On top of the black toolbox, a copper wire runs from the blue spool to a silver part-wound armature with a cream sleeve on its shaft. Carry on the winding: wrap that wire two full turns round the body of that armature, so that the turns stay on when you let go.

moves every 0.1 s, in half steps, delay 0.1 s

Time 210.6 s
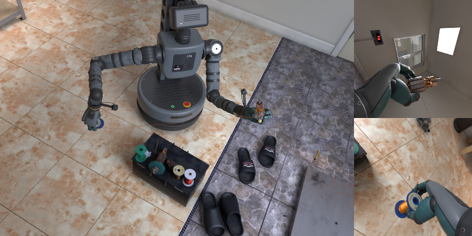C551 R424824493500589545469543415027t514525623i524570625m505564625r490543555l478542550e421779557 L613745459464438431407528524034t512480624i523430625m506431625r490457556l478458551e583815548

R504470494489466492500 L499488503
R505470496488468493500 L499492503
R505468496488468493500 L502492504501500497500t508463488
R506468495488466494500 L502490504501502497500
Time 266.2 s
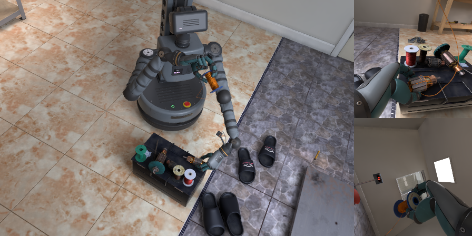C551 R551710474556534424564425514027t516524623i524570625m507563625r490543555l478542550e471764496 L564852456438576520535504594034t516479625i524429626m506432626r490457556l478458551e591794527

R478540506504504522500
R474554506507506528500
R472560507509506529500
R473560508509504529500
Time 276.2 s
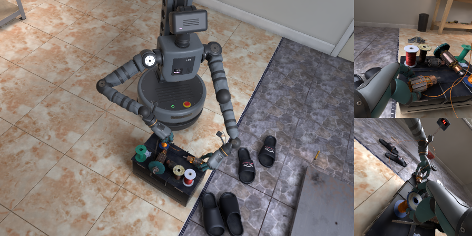C551 R516842484510599495591489461027t516525623i524570625m506563625r490543555l478542550e432791528 L564852456438576520535504594034t516479625i524429626m506432626r490457556l478458551e591793527

hold
R500500500
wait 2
Rt501526492
hold
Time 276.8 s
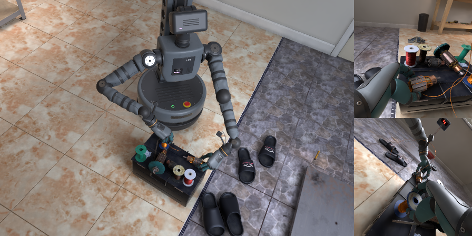C551 R516842484510599495591489461027t515525623i524570625m506563625r490543555l478542550e432791528 L564852456438576520535504594034t516479625i524429626m506432626r490457556l478458551e591793527

R500500500
R500502500
hold
hold
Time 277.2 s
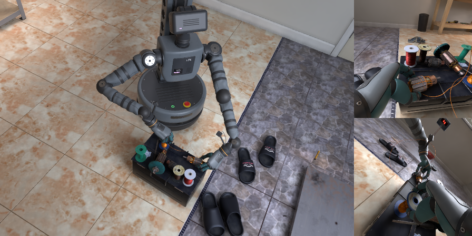C551 R516842484510599495591489461027t515525623i524570625m506564625r490543555l478542550e432791528 L564852456438576520535504594034t516479625i524429626m506432626r490457556l478458551e591793527

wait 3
Rt501516496i499491498m500493497 L497500504t502464488m499516494r500500501
Rt500503500i500498500m500499500 L499500503t501477494i499511497m499508496r500502503l500500501e505512506
Rt500499500i500501500m500501500 Lt499496499i499499499m500496499r500503507l501501504
Rt500499500m500501500 Lt499505499i500493499m500490499r500502509l501502504
Rt500499500i499501500m500502500 Lt498506500i499493500m500490500r500501508l501502506
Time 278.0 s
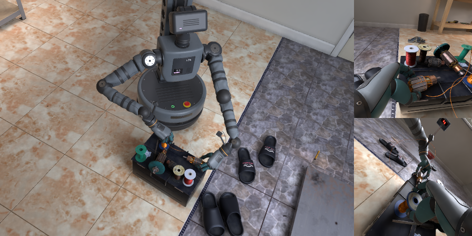C551 R516842484510599495591489461031t515523623i525572625m506565625r490543555l478542550e432791528 L564852456438576520535504594036t516480625i524427626m506430625r490459558l478459553e591795528

Rt500498500i500501500m500502500 Lt498506500m500493500r500500506
Rt500492500i500507500m500511500r500498502l500499502 Lt499502500i500499500m500498500r500500505l500501504
Rt500485501i499515500m500518500r500499504l500499503 Ll500500502
Rt500482501i499518500m500521500r500498507l501498506 Lt500499500m500501500r500500504
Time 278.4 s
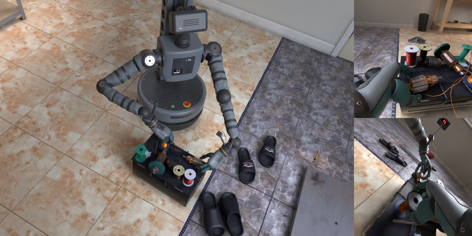C551 R516843484510599495591489461037t515520623i524575625m506569625r490542556l478542551e432791528 L564852456438576520535504594050t515486625i523421626m506420625r490460565l479461559e592794528

Rt500486501m500516500l501499503
Rt500493500i500505500
Rr500500502l500500502
Rr500500502
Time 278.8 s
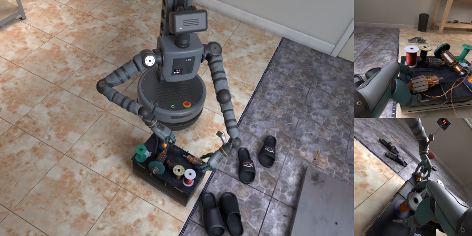C551 R516843484510599495591489461075t515501624i524592625m506591625r490540563l479540555e432791528 L565852456438576520535504594048t515485625i524422625m506421625r490460566l478461560e592794528

Rr500500502
Rr500500502l500500502 Lt500503500i500497500m500497500
L495500504r500499502
L495498504e502508504
Rl501499501 L498496505e504510505
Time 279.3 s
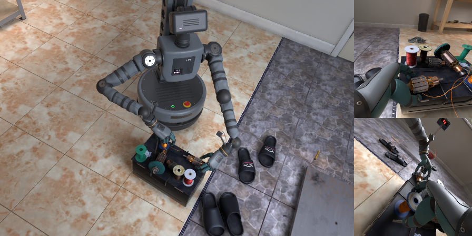C551 R516842484510599495591489461076t515501624i524592625m506592625r490540566l478540559e432791528 L564852456438576520535504594053t515487625i524419625m506419625r490460567l478461560e591794527

L500494504e506506504
L499492503e506506504
L501492502e506508504
L504492503r500500499
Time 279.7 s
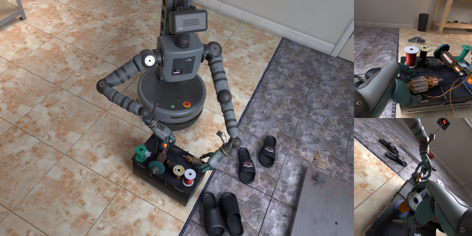C551 R516843484510599495591489461076t515501624i524592625m506592625r490540566l479539560e432791528 L564851456438576520535504593054t515487625i524419625m506419625r490459568l478461560e593796529

L502494504
L499494503
Lr500500499
hold
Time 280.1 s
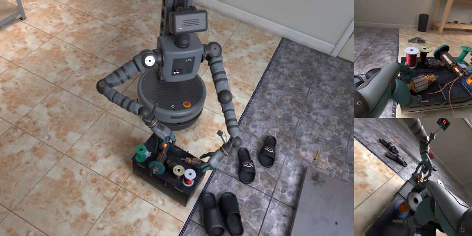C551 R516842484510599495591489461076t515501624i524592625m506592625r490540566l479539560e432791528 L565850456438576520535504594054t515488625i524419625m506419625r490459567l478461560e594797530

hold
hold
hold
hold
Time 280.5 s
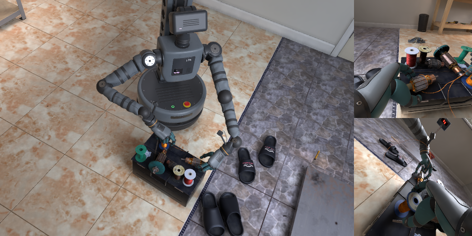C551 R516842484510599495591489461076t515501624i524592625m506592625r490540566l479539560e432791528 L565850456438576520535504594054t515488625i524419625m506419625r490459566l478461560e594797530

L499496503
hold
hold
hold
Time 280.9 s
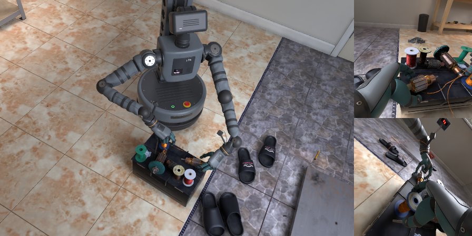C551 R516842484510599495591489461076t515501624i524592625m506592625r490540566l479539560e432791528 L565850456438576520535504594054t515488625i524419625m506419625r490459566l478461560e594798530

hold
hold
hold
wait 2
R501486502 L505488502
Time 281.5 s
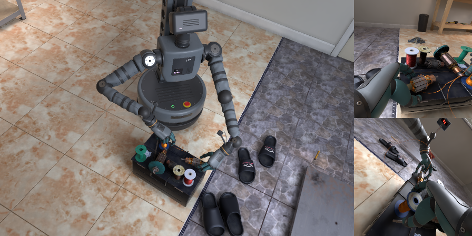C551 R516842484510599495591489461076t515501624i524592625m506592625r490540566l479539560e432791528 L565850456438576520535504594054t515488625i524419625m506419625r490459566l478461560e594798530

R500472500 L513476498
R498458501 L521462497
R495450503 L525452497
R486446504 L530450499
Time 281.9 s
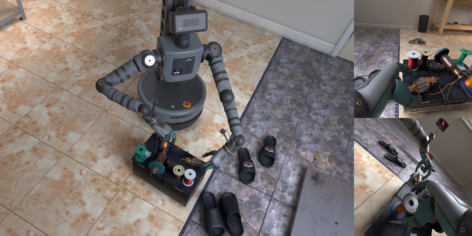C551 R516836484510599495591489461076t515501624i524592625m506592625r490540566l479539560e432789528 L568844455438576520535504594054t515488625i524419625m506419625r490459566l478461560e597797530

R482448504 L532452502
R476452505 L534452506
R471452505 L535452508
R467452505 L536454510
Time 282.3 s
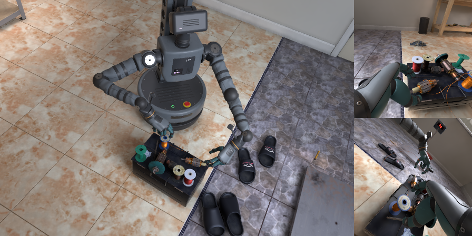C551 R511825485510599495591489461076t515501624i524592625m506592625r490540566l479539560e428782530 L575833456438576520535504594054t515488625i524419625m506419625r490459566l478461560e602794531

R467456505 L536456510
R473464504 L528464509
R482474504 L520474506
R490486502 L512488506
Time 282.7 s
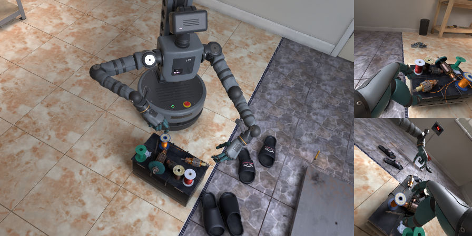C551 R504816485510599495591489461076t515501624i524592625m506592625r490540566l479539560e424773534 L582825457438576520535504594054t515488625i524419625m506419625r490459566l478461560e607792533

hold
hold
hold
L498498501
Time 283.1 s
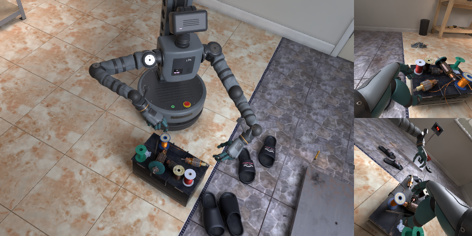C551 R504815485510599495591489461076t515501624i524592625m506592625r490540566l479539560e424771535 L583824458438576520535504594054t515488625i524419625m506419625r490459566l478461560e608791533

hold
hold
hold
hold
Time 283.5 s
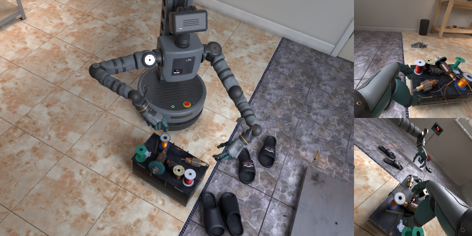C551 R504815485510599495591489461076t515501624i524592625m506592625r490540566l479539560e424771535 L583824457438576520535504594054t515488625i524419625m506419625r490459566l478461560e608791533

hold
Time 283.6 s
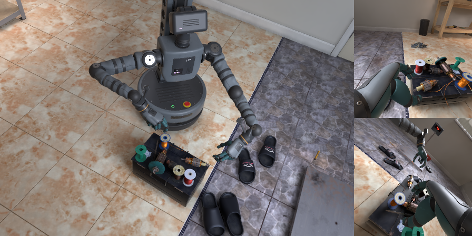C551 R504815485510599495591489461076t515501624i524592625m506592625r490540566l479539560e424771535 L583824457438576520535504594054t515488625i524419625m506419625r490459566l478461560e608791533

hold
hold
hold
hold
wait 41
done
